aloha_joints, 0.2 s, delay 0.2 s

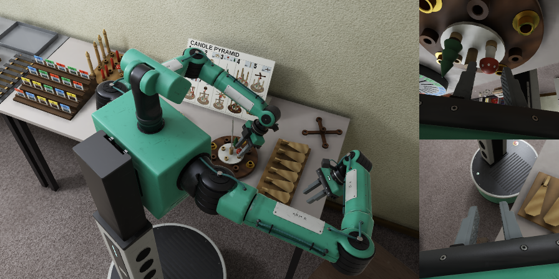R joints 76 72 -89 102 -59 100 -118, 412 -382 189, -59 37 -72, 53 85 0, 30. L joints 79 6 -103 84 104 -96 49, 452 -19 93, -45 27 -85, -50 -87 -2, 36. Torso joints 671. Base. Camera -390 -718 1473, 44 46 -77, 72 -70 -1
[1.384, 0.109, -1.799, 1.469, 1.809, -1.678, 0.858, 0.33, 1.327, 1.256, -1.556, 1.781, -1.021, 1.742, -2.056, 0.27, 0.671, 0.000, 0.000, 0.000]

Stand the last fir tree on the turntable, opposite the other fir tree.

[1.438, 0.064, -1.749, 1.422, 1.847, -1.759, 0.820, 0.38, 1.326, 1.256, -1.556, 1.779, -1.021, 1.743, -2.058, 0.27, 0.671, 0.000, 0.000, -0.001]
